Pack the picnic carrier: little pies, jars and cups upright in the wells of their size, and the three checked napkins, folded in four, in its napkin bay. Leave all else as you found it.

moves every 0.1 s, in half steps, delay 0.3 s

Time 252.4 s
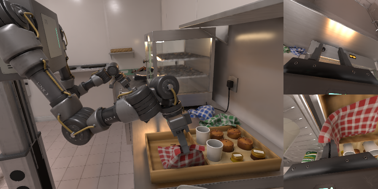C517 R528591372527595485499516599003e444568385 L480590537552584513476500597050e382579523

R498518546489496507500
R499518544490498509500
R497520542490500509500
R498522540490502509500
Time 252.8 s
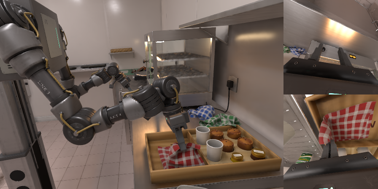C517 R528595382522595480496522598003e445567384 L481590537552584513476500597050e382579523

R499524536491502507500
R498526533491502507500
R497526531491502507500
R498526527491504507500
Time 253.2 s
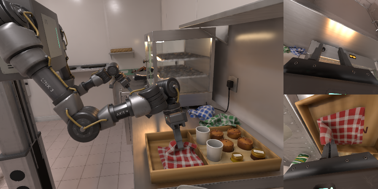C517 R527599389517595473494528596003e448565383 L481590537552584513476500597050e382579523

R498526523491504507500
R499528521492502505500
R497528520492502505500
R498522516494502504500
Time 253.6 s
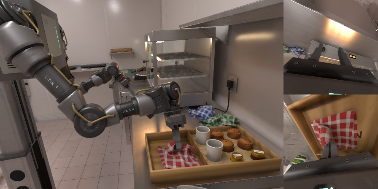C517 R527605396510593466495535594003e452563385 L480590537553584513476500597050e382579523

R500514513497502503500
R500508506497500501500
hold
R500500500
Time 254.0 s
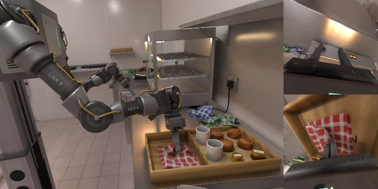C517 R527610400506592461495540592003e456560386 L481590537552584513476500597050e382579523

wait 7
R497502508
R494504515
R493504519
R491504518
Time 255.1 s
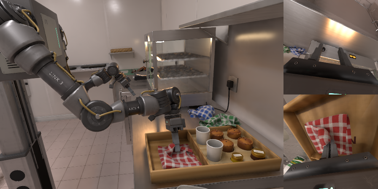C517 R527611400506591460495541591003e456560387 L480590537552584513476500597050e382579523

R493502512
hold
hold
hold
